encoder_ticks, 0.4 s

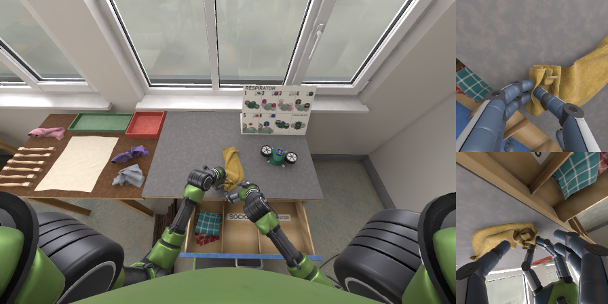R joints -36 -28 124 -32 -59 -77, 376 -28 824, 36 54 -76, -73 67 13, 69, tips 0 -44 146, 12 43 147, -12 43 147. L joints -23 -14 115 18 -58 156, 421 40 798, 9 -9 -99, 72 -68 13, 0, tips 0 10 146, 12 -6 147, -12 -7 148. Torso joints 609. Base. Head 0 57. Camera 101 0 1601, 54 0 -84, 0 -100 0
1640,1730,3463,1689,1378,1173,69,0,-44,146,12,43,147,-12,43,147,1789,1894,3362,2252,1390,3823,0,0,10,146,12,-6,147,-12,-7,148,609,0,0,2048,2049,2699

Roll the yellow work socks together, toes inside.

1640,1730,3463,1689,1378,1174,70,0,-44,145,12,43,147,-12,43,147,1789,1893,3367,2246,1376,3828,0,0,-9,137,12,8,141,-12,8,141,609,0,0,2048,2049,2699
